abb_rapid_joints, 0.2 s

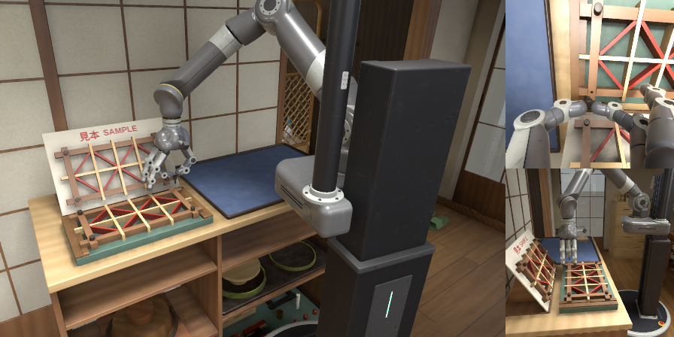R joints -16 44 35 99 -46 55 -51, 477 387 901, -1 2 -100, -21 98 2, 6, tips 0 -17 158, 30 95 176, 0 12 160, -30 95 176. Torso joints 777. Base. Camera -650 575 1432, 84 -36 -41, -38 -93 3
MoveAbsJ [-15.8,44.2,35.5,99.0,-46.1,54.5,-50.9], vmax, fine, tool0;
g_MoveTo 6.0;
Set_thumb [0.0,-16.8,157.6];
Set_index [30.3,94.9,175.9];
Set_middle [0.0,12.5,160.2];
Set_ring [-30.3,94.8,176.1];
Set_torso [776.9];
Set_base [0.0,0.0,0.0];

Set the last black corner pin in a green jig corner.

MoveAbsJ [-16.8,45.4,34.9,98.4,-46.5,53.2,-49.6], vmax, fine, tool0;
g_MoveTo 0.0;
Set_thumb [0.0,-12.0,154.8];
Set_index [30.3,95.6,175.9];
Set_middle [0.0,5.4,156.7];
Set_ring [-30.3,94.6,176.1];
Set_base [0.1,0.0,0.0];
